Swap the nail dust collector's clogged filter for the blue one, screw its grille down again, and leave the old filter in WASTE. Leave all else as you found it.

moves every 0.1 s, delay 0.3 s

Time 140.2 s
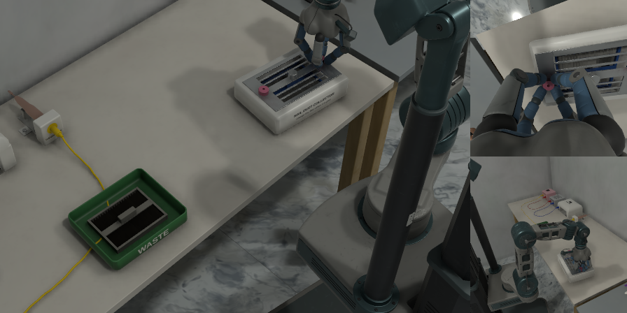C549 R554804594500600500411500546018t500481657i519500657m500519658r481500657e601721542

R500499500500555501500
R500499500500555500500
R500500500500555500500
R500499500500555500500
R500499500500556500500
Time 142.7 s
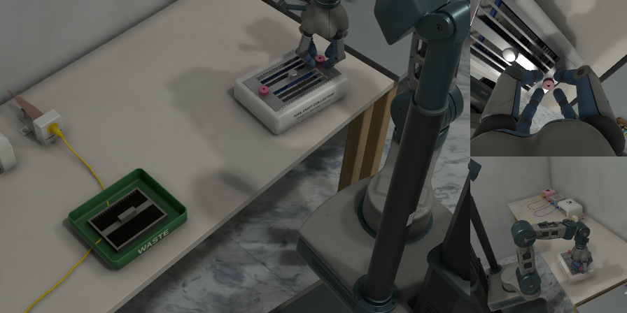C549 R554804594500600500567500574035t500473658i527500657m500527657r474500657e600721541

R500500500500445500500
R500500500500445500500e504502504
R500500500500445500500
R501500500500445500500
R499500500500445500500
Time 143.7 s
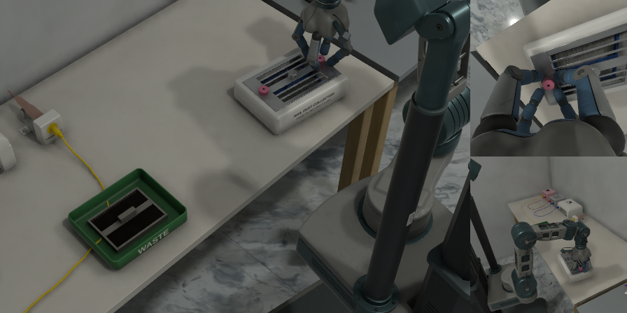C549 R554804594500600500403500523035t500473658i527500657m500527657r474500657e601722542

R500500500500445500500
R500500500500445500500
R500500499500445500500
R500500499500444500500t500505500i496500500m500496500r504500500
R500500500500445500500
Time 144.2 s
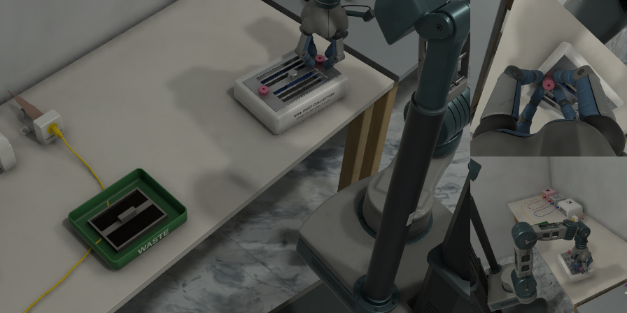C549 R554804594500600500431500428035t500473658i527500657m500527657r474500657e602722543

R500500500500449500500t500505500m500496500
R500500500500468500500t500505500i496500500m500496500r504500500
R500500500501488500500t500505500i496500500m500496500r504500500
Rt500501499i496500500m500496500
Rt500499499i496500500m500495500r504500500
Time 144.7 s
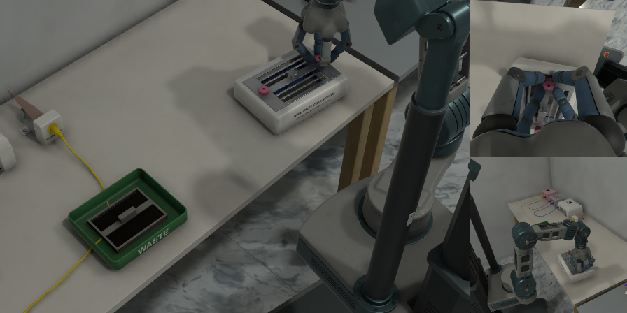C549 R554804594500600500521500402026t500478658i523500657m500523657r477500657e602722543

R500500500500505500500t500504498i497500498m500496498r503500498
R500500500500524500500t500511496i488500494m500488494r512500494
R500500500500544500500t500516493i480500489m500480489r520500489
R500500500500553500500t500516492i479500488m500478488r521500488
R500499500500555501500t500517491i477500487m500476486r523500487e502502501
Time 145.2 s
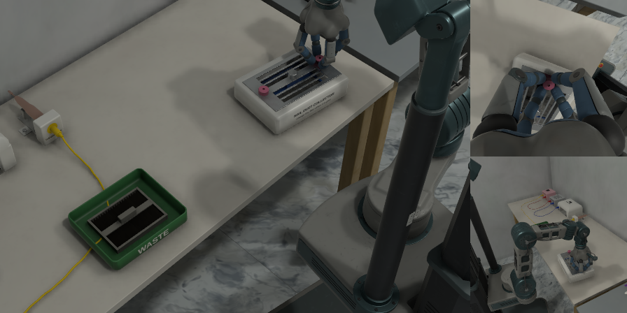C549 R554804594500600500518500402021t500480657i520500657m500520658r480500657e602722542

R500499500500555501500m500477486
R500499499500555500500
R500499500499555500500t500516492
R500499500500555500500
R500499500500555500500
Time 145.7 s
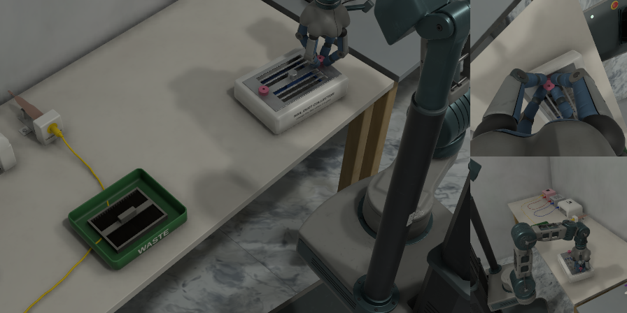C549 R554804594500600500428500431017t500482657i518500656m500519657r482500656e602722542

R500499500500555500500
R500499500500556500500
R500499500500556500500
R500499500500555500500
R500499500500555500500e502500501
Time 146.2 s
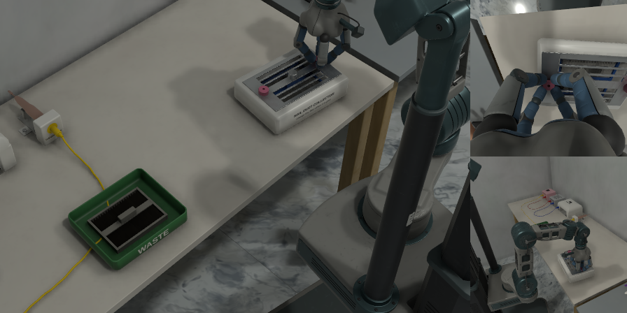C549 R554804594500600500404500527017t500482657i518500656m500519657r482500656e601722542

R500499500500555500500
R500499500500555501500
R500499500500555501500
R500499500500555500500
R500499500500555500500
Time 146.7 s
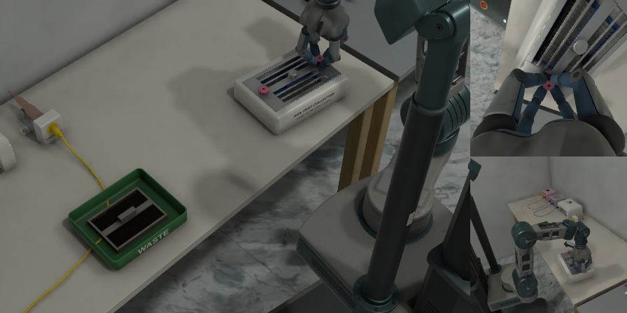C549 R554804594500600500474500597017t500482657i518500656m500519657r482500656e601721542

R500499500500556500500
R500499500500556500500
R500499500500555500500
R500499500500555500500e501500500
R500499500500556500500
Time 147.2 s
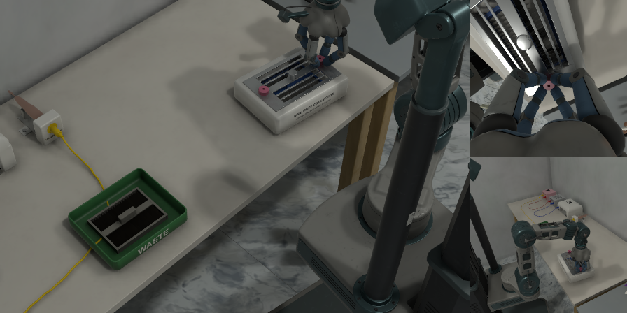C549 R554804594500600500570500571018t500482657i518500656m500519657r482500656e600721541

R501499500500556500500
R501499500500552500500
R501499500500533499500
R500500500500490500500
hold
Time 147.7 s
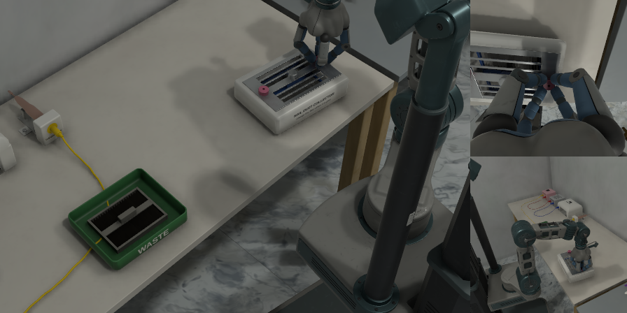C549 R554804594499600500597501477017t500483657i518500656m500519657r482500656e599721541

hold
hold
hold
R500500500500499500500t500511495i484499491m500483491r516499491
Rt500503499i495500498m500495498r505500498
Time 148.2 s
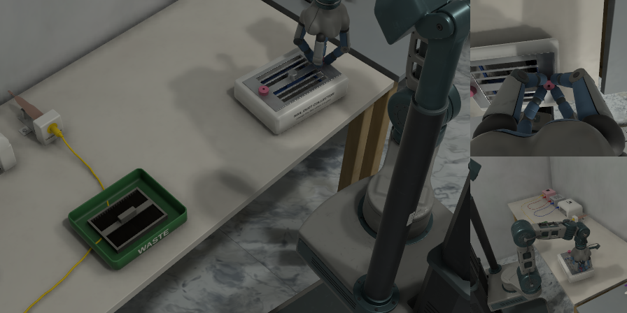C549 R554804594499600500597501477017t500483657i518500656m500519657r482500656e599721541

Rt500499500i501500500m500501500r499500500
R500498500t500497500i503500500m500503500r497500500
R500491500t500494500i505500500m500505500r495500500
R501481499t500480500i519500500m500519500r480500500
R502472493t500470499i530500500m500529500r470500500
R505468486t500471499i529500500m500529500r471500500
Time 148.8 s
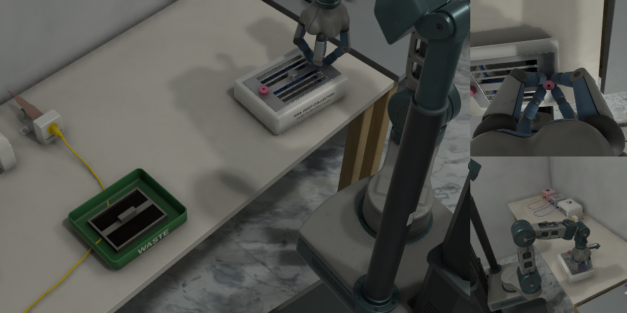C549 R554803594499600500597500477023t500480657i521500657m500521657r479500657e599721540

R508466477t500483500i519500500m500519500r481500500
R511467471
R511472470
R510479473
R507488480
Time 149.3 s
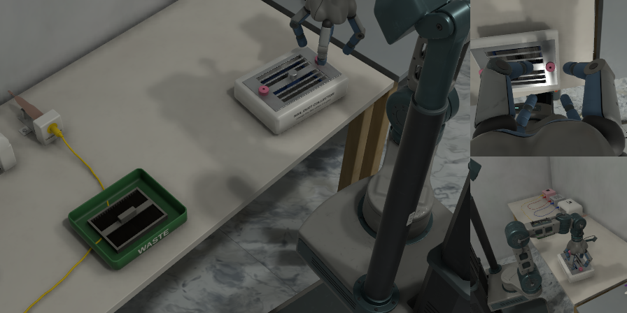C549 R557787587499600500597501478087t500446657i552500657m500552657r448500657e607721531

R505495487
R502499493
hold
hold
R500501501
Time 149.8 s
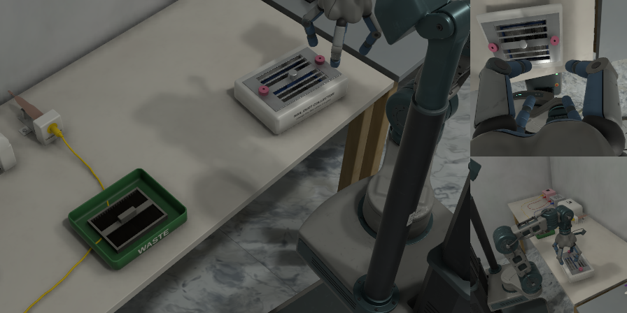C549 R561779576499600501597501478090t500446657i554500657m500554657r446500657e613723525

hold
hold
hold
hold
hold
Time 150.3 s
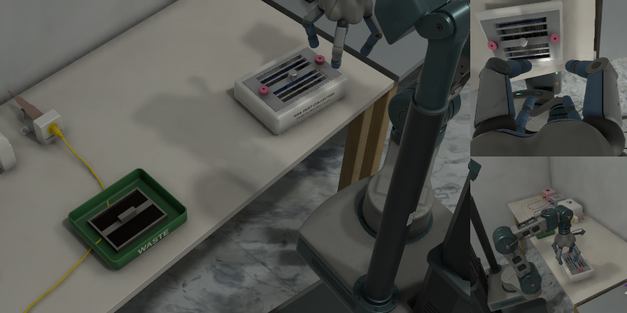C549 R561779575500600500597500478090t500446657i554500657m500554657r446500657e613722526

hold
hold
hold
hold
hold
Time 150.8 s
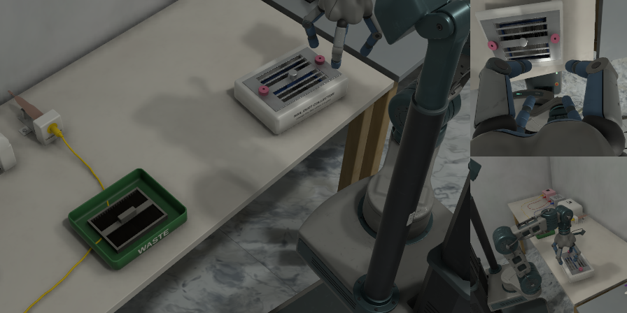C549 R561779575500600500597500478090t500446657i554500657m500554657r446500657e613722526

hold
hold
hold
hold
hold
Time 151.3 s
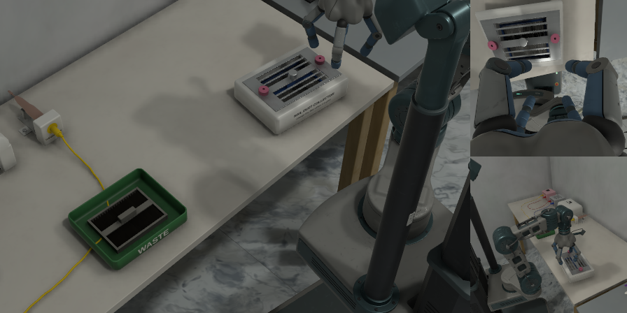C549 R561779575500600500597500478090t500446657i554500657m500554657r446500657e613722526

done
